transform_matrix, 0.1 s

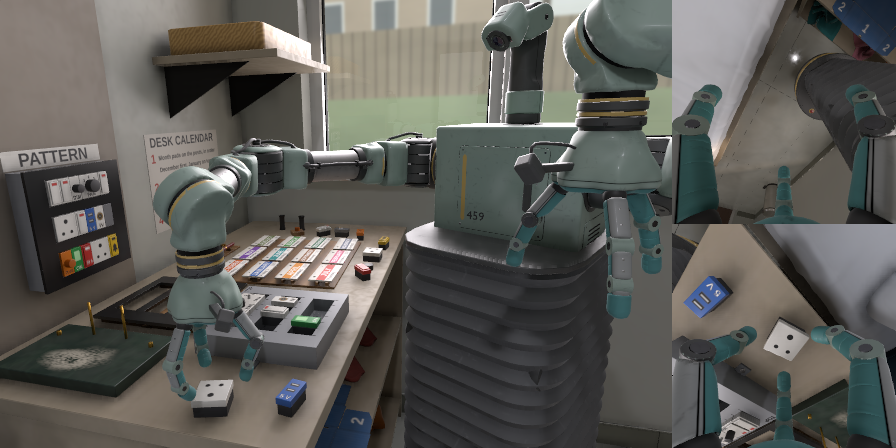R 609 -163 57, 0 0 -100, 71 -70 0, 70, tips 0 -43 147, 38 21 146, -37 22 147. L 360 221 228, 0 0 -100, 0 -100 0, 142, tips 0 82 147, 71 -41 147, -71 -41 147. Base. Camera 860 338 398, -68 -69 -24, -70 71 -3
right matrix: 0.700 0.714 0.000 0.609 0.714 -0.700 0.002 -0.163 0.001 -0.001 -1.000 0.057; gripper: 0.070; thumb: 0.000 -0.043 0.147; index: 0.038 0.021 0.146; middle: -0.037 0.022 0.147
left matrix: 1.000 0.001 -0.002 0.360 0.001 -1.000 0.001 0.221 -0.002 -0.001 -1.000 0.228; gripper: 0.142; thumb: 0.000 0.082 0.147; index: 0.071 -0.041 0.147; middle: -0.071 -0.041 0.147
base: 0.000 0.000 0.000

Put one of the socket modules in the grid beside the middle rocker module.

right matrix: 0.701 0.713 0.001 0.608 0.713 -0.701 0.002 -0.164 0.002 0.000 -1.000 0.053; middle: -0.038 0.021 0.146
left matrix: 1.000 0.001 -0.002 0.360 0.001 -1.000 0.002 0.221 -0.002 -0.002 -1.000 0.228
